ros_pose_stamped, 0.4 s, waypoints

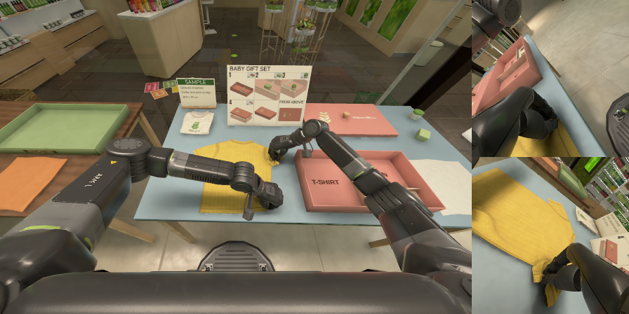R 510 -186 26, 1 -1 -100, 28 96 -1, 0, tips 17 41 126, 21 53 126, 7 52 127, -13 47 122, -28 49 109. L 284 -126 18, 0 -1 -100, 5 100 -1, 0, tips 14 -39 124, 19 -52 125, 3 -49 126, -13 -47 122, -28 -49 109. Base. Head 0 52. Camera 75 -1 614, 60 0 -80, 0 -100 0
right_pose: {position: {x: 0.5105, y: -0.1861, z: 0.0257}, orientation: {x: 0.144, y: 0.990, z: -0.005, w: 0.004}}
right_gripper: {position: 0.0000}
right_thumb: {thumb_x: 0.0168, thumb_y: 0.0407, thumb_z: 0.1260}
right_index: {index_x: 0.0212, index_y: 0.0527, index_z: 0.1263}
right_middle: {middle_x: 0.0069, middle_y: 0.0519, middle_z: 0.1270}
right_ring: {ring_x: -0.0126, ring_y: 0.0470, ring_z: 0.1218}
right_little: {little_x: -0.0280, little_y: 0.0489, little_z: 0.1094}
left_pose: {position: {x: 0.2839, y: -0.1256, z: 0.0177}, orientation: {x: -0.024, y: -1.000, z: 0.003, w: 0.002}}
left_gripper: {position: 0.0000}
left_thumb: {thumb_x: 0.0143, thumb_y: -0.0387, thumb_z: 0.1245}
left_index: {index_x: 0.0189, index_y: -0.0518, index_z: 0.1255}
left_middle: {middle_x: 0.0035, middle_y: -0.0491, middle_z: 0.1265}
left_ring: {ring_x: -0.0128, ring_y: -0.0474, ring_z: 0.1218}
left_little: {little_x: -0.0280, little_y: -0.0491, little_z: 0.1093}
base: {forward: 0.0000, left: 0.0000, turn_left: 0.000}
head: {pan: -0.002, tilt: 0.909}

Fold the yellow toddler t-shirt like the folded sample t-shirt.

right_pose: {position: {x: 0.5115, y: -0.1682, z: 0.0456}, orientation: {x: 0.120, y: 0.992, z: -0.025, w: 0.004}}
right_thumb: {thumb_x: 0.0189, thumb_y: 0.0779, thumb_z: 0.1083}
right_index: {index_x: 0.0192, index_y: 0.0310, index_z: 0.1162}
right_middle: {middle_x: 0.0054, middle_y: 0.0393, middle_z: 0.1203}
right_ring: {ring_x: -0.0125, ring_y: 0.0477, ring_z: 0.1218}
right_little: {little_x: -0.0279, little_y: 0.0488, little_z: 0.1094}
left_pose: {position: {x: 0.2837, y: -0.1196, z: 0.0242}, orientation: {x: -0.024, y: -0.999, z: 0.025, w: 0.001}}
left_thumb: {thumb_x: 0.0194, thumb_y: -0.0705, thumb_z: 0.1090}
left_index: {index_x: 0.0194, index_y: -0.0351, index_z: 0.1181}
left_middle: {middle_x: 0.0050, middle_y: -0.0380, middle_z: 0.1204}
left_ring: {ring_x: -0.0127, ring_y: -0.0475, ring_z: 0.1217}
left_little: {little_x: -0.0279, little_y: -0.0499, little_z: 0.1093}
base: {forward: 0.0001, left: 0.0002, turn_left: 0.000}
